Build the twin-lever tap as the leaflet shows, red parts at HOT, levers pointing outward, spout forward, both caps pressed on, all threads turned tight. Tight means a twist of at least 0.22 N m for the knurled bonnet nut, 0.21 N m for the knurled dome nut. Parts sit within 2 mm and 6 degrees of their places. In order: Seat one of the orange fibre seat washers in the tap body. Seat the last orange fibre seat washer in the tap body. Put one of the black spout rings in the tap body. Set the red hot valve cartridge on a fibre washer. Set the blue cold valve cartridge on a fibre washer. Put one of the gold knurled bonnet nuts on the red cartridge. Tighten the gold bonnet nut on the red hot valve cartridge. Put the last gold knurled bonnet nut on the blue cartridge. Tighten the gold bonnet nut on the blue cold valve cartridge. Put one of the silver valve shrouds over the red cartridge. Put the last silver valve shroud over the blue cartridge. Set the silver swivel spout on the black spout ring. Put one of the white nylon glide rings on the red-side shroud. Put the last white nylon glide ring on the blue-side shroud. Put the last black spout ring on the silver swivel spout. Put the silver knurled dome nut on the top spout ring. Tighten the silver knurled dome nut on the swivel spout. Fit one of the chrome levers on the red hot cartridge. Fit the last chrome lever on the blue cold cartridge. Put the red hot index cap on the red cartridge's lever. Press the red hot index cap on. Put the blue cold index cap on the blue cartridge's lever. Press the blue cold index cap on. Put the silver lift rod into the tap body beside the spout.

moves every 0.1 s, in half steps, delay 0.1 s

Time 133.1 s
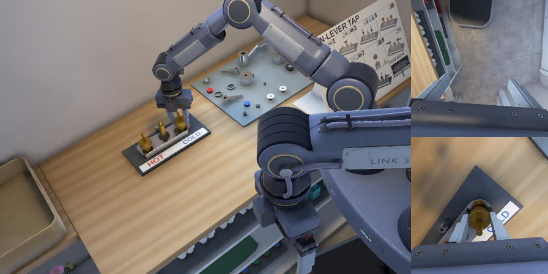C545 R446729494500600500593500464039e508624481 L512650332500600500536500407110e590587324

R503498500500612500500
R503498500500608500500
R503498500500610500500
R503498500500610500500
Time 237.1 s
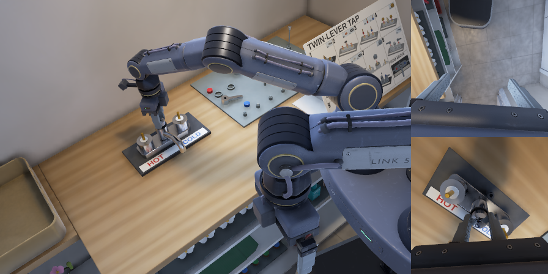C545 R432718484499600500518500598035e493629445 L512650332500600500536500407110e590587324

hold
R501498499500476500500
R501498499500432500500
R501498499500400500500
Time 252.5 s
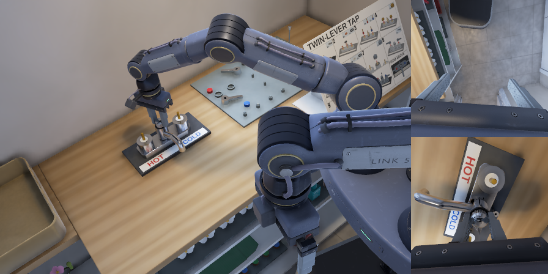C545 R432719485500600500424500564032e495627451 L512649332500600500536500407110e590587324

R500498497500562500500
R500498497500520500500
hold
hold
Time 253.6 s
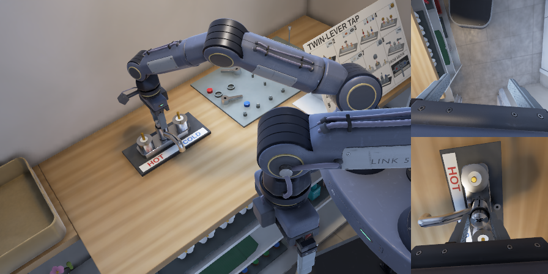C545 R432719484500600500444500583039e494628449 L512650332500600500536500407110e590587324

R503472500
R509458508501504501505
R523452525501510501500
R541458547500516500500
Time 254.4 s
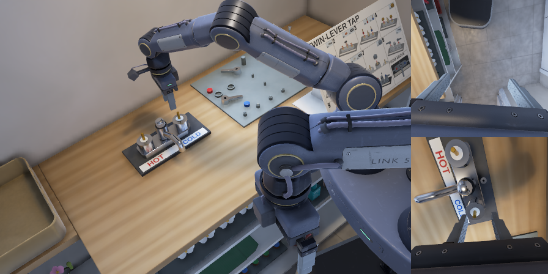C545 R447709503500600500462500593044e501618457 L512649332500600500536500407110e590587324

R570510583500524500500
R572512584500526500500
R568512583500524500500
R569514584500524500500
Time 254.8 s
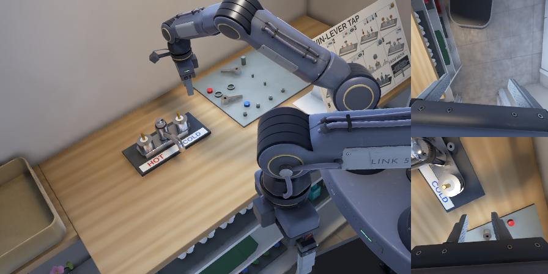C545 R459712519500600500478500598044e504618465 L512649332500600500536500407110e590587324

R569516581500526500500
R567518580500524500500
R567520580500524500500
R567522580500524500500
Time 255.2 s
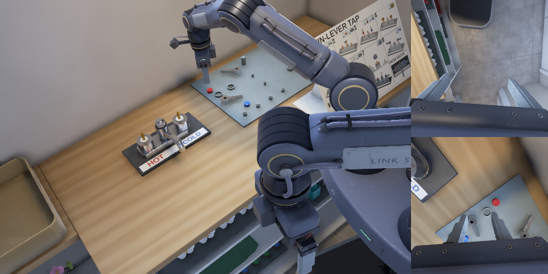C545 R474716537500600499496501600044e506622476 L512649332500600500536500407110e590587324

R567522580501524501500
R569524581501526501500
R566528579501524499500
R563532573501524499500
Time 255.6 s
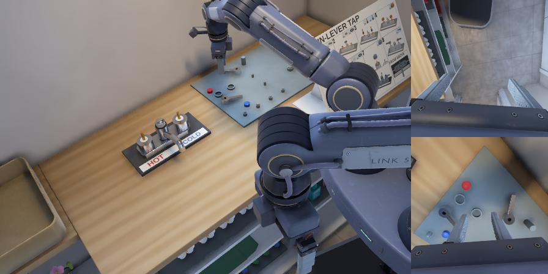C545 R490722557500600500517500599044e509630489 L512649332500600500536500407110e590587324

R551534562501520501500
R541532547501516501500
R526530528500512500500
R513520512500508500500
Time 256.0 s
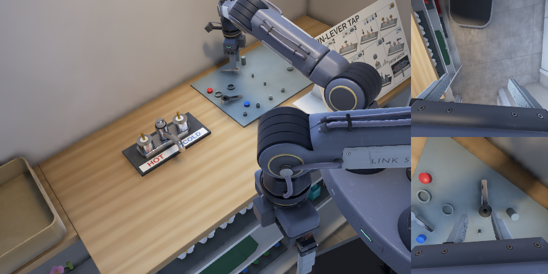C545 R498729567500600500529500596044e512639497 L512649332500600500536500407110e590587324

R504508504
R503500500
hold
hold
hold
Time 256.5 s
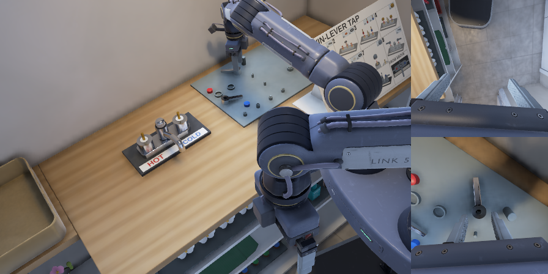C545 R499731568500600500531500595044e512640498 L512649332500600500536500407110e590587324

hold
hold
R501498499
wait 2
R501512499500498500500
R501528499
R501534499
R501528499
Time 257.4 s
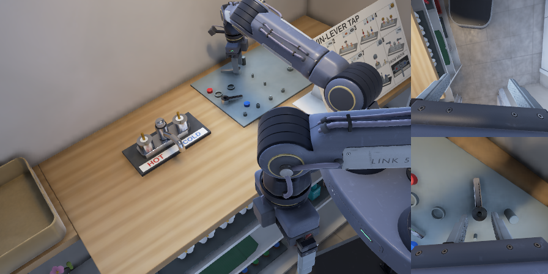C545 R499735568500600500530500595044e511643499 L512650332500600500536500407110e590587324

R501516499
hold
hold
R503498500501500501478
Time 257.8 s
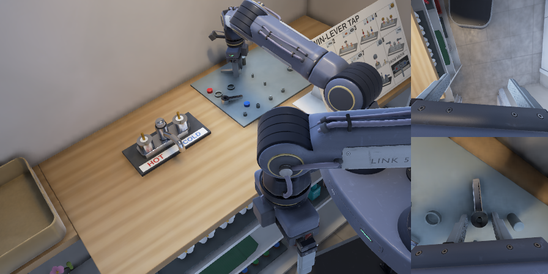C545 R499739568500600500530500595044e511644499 L512650332500600500536500407110e590587324

hold
hold
R503496497
hold
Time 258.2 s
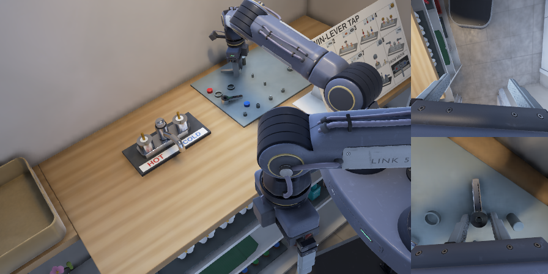C545 R499739568500600500530500595030e511644499 L512649332500600500536500407110e590587324

hold
hold
hold
R501480499500500500490
R500462497500498500500
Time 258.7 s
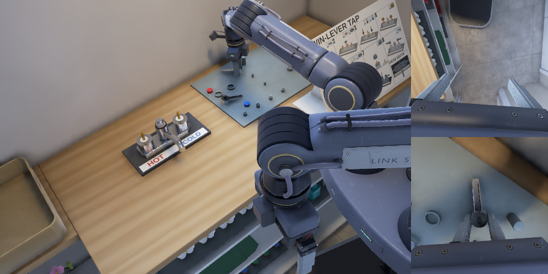C545 R499737568500600500530500595030e511643499 L512650332500600500536500407110e590587324

R491446486499494501500
R479438472499488501500
R463438454499484501500
R449442438499480504500
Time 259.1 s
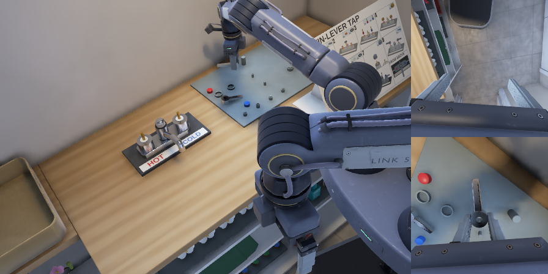C545 R494725562499600499522501597030e511634493 L512649332500600500536500407110e590587324

R443450430499480504500e484454447
R440454427497480503500
R437458424497478503500
R438462423499478504500
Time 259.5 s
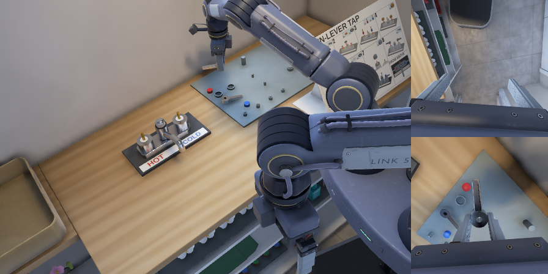C545 R480716547497600498507502600030e508624482 L512650332500600500536500407110e590587324

R438466423499480504500
R437470424499480504500
R434474421499478504500
R435476420499478504500
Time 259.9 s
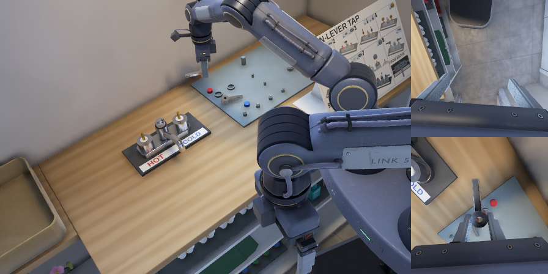C545 R466710530494600497491503600030e507618472 L512649332500600500536500407110e590587324

R434478418499480504500
R435480420499480504500
R434484418499478504500
R434488421499478504500
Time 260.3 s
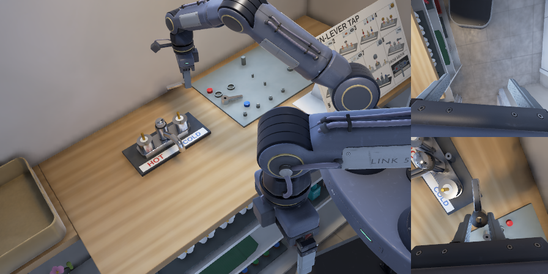C545 R451706513492600495475503597030e505616464 L512650332500600500536500407110e590587324

R434494421499480504500
R435496420500480506500
R432498417500480506500
R432502417500478506500
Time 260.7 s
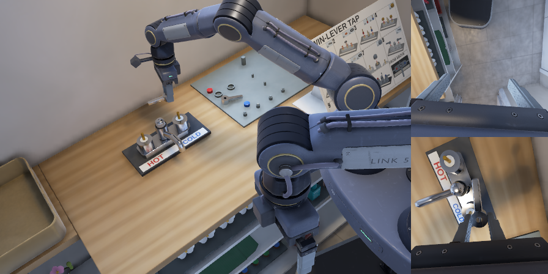C545 R434706494490599493459502591030e501618457 L512649332500600500536500407110e590587324

R435510420500478506500
R438514425500480506500
R446520432500482506500
R456524445499486504500
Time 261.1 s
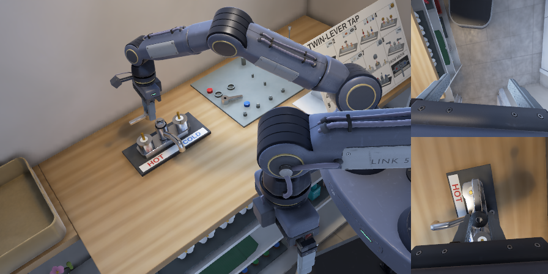C545 R422710478488599492446500584030e496625452 L512650332500600500536500407110e590587324

R472526463500490503500
R484524479500492503500
R495512490
hold
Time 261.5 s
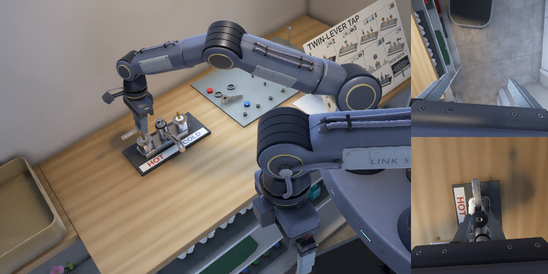C545 R418715474487599491442500581030e493630450 L512650332500600500536500407110e590587324

hold
hold
R501502499500498500500
R500506500
R503510500
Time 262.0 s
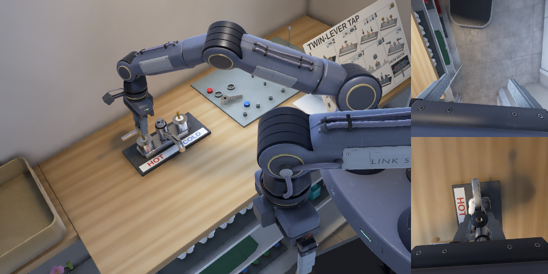C545 R418716474487599491441500581030e493631450 L512650332500600500536500407110e590587324

R503508500
hold
hold
hold
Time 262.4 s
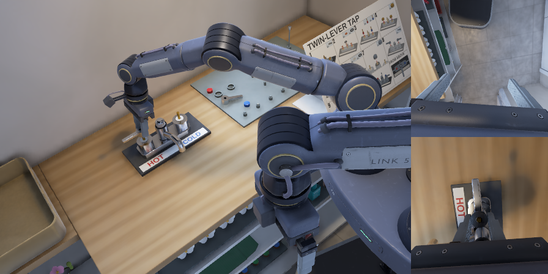C545 R418717474487599491441500581030e493631450 L512650332500600500536500407110e590587324

R503510500
R503524500
R503528500
R501522499
R501512499
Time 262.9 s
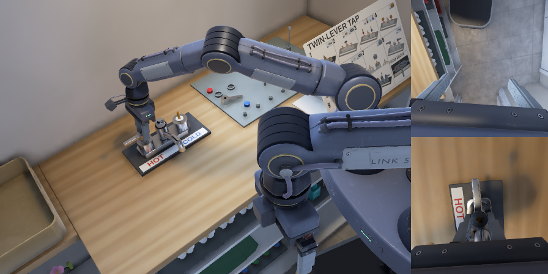C545 R418722474487599491441500581030e492634451 L512650332500600500536500407110e590587324

hold
R503496500
hold
R503496500500500500510
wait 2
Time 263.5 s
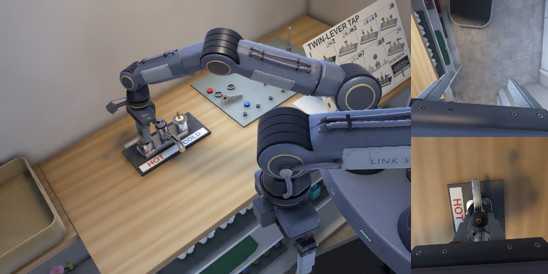C545 R418724474487599491441500581032e491634451 L512650332500600500536500407110e590587324

hold
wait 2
R503496497
R504482498
R507464501501500501505
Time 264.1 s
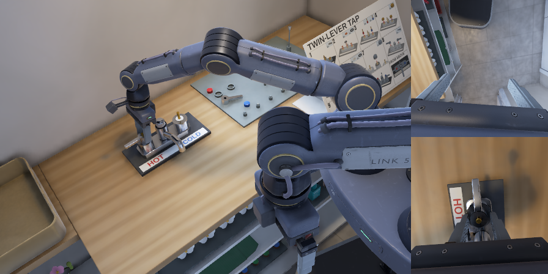C545 R418723474487599491441500581040e492633451 L512650332500600500536500407110e590587324

R510442507500502500500
R519430512500504500500e517462494
R539436529500508500500
R562448545500510500500
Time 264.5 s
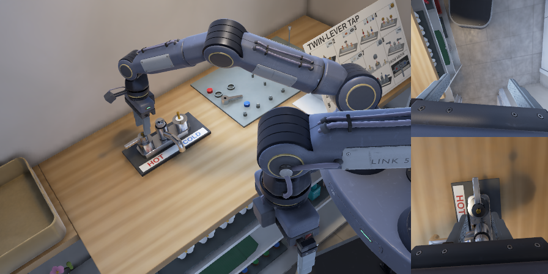C545 R421711476487599491443500582045e496624450 L512649332500600500535500407110e590587324

R575470557500512500500
R584490563501512499500
R587504565501512499500
R584510563500510500500
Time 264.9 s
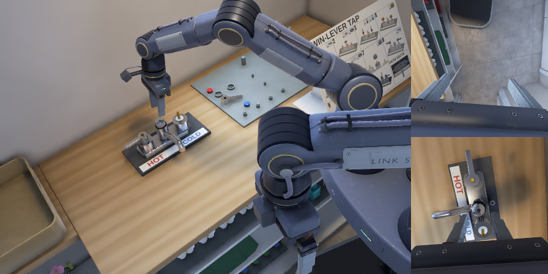C545 R437706489486599493450499587045e505613454 L512649332500600500536500407110e590587324

R584516563500512500500
R581520563500512500500
R581522563500512500500
R584526563501512499500
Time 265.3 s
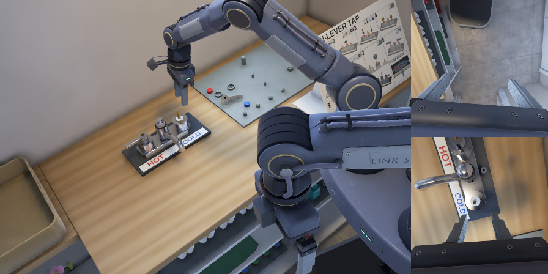C545 R456711504485599494459500591045e510609462 L512650332500600500536500407110e590587324

R582530561501512499500
R580530558500512500500
R578534560500512500500
R577540559500510500500
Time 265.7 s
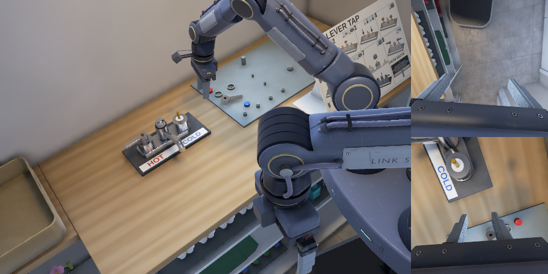C545 R474718518485599495468500595045e514609470 L512650332500600500536500407110e590587324

R564540546500510500500
R552538538500508500500
R535536524500506500500
R520530514500504500500
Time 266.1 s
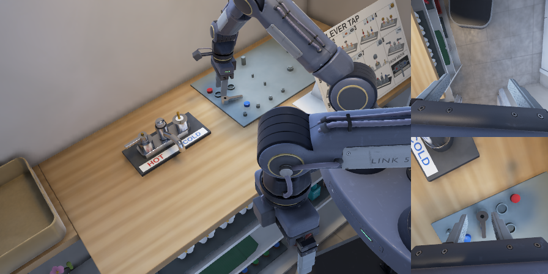C545 R485727527485599496473500596045e514614478 L512649332500600500536500407110e590587324

R509516503
hold
hold
hold
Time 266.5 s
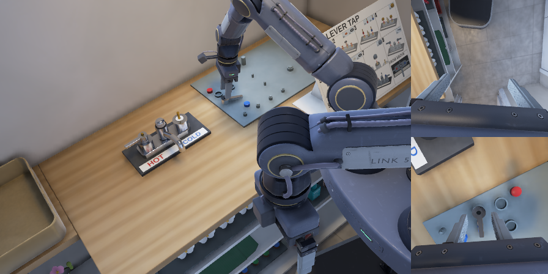C545 R485729527485599496474500597045e513615479 L512650332500600500536500407110e590587324

R500512497
R497528494500498500500
R496534496
R496528496
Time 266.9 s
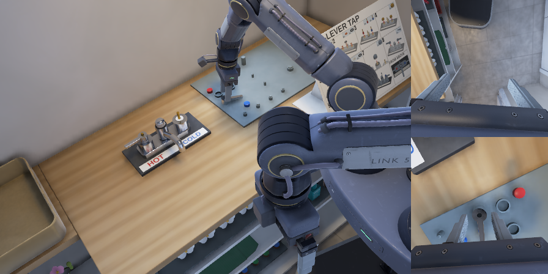C545 R485734526486599496473500596045e511618480 L512650332500600500536500407110e590587324

R499514499
R501502499
hold
R503498497500500500478
hold
